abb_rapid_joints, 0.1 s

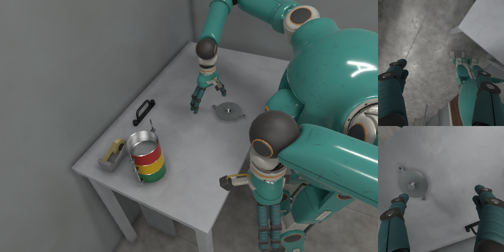R joints 82 79 -78 131 86 -76 39, 350 -240 143, 1 0 -100, 86 51 1, 126, tips 0 -74 145, 12 73 147, -12 72 147. L joints 26 121 5 129 -54 86 -48, 286 334 340, 0 0 -100, 0 -100 0, 126, tips 0 75 145, 12 -74 147, -12 -74 147. Torso joints 472. Base. Camera 393 614 903, 4 -69 -72, -99 4 -10
T_ROB_R: MoveAbsJ [82.5,79.1,-78.4,130.6,86.2,-76.1,39.4], vmax, fine, tool0;
T_ROB_R: g_MoveTo 126.1;
T_ROB_R: Set_thumb [0.0,-74.1,145.5];
T_ROB_R: Set_index [11.5,73.3,146.8];
T_ROB_R: Set_middle [-11.5,72.5,146.8];
T_ROB_L: MoveAbsJ [25.8,120.6,4.8,128.5,-54.4,85.9,-47.7], vmax, fine, tool0;
T_ROB_L: g_MoveTo 126.1;
T_ROB_L: Set_thumb [0.0,75.2,145.4];
T_ROB_L: Set_index [11.5,-74.1,146.5];
T_ROB_L: Set_middle [-11.5,-74.1,146.5];
Set_torso [472.4];
Set_base [0.0,0.0,0.0];

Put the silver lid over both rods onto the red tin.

T_ROB_R: MoveAbsJ [77.6,84.6,-82.2,135.6,80.0,-70.8,38.9], vmax, fine, tool0;
T_ROB_R: Set_thumb [0.0,-73.5,146.3];
T_ROB_R: Set_index [11.5,73.2,146.9];
T_ROB_R: Set_middle [-11.5,72.8,146.6];
T_ROB_L: MoveAbsJ [25.9,120.6,4.7,128.6,-54.4,86.0,-47.6], vmax, fine, tool0;
Set_base [-0.2,-0.1,0.0];
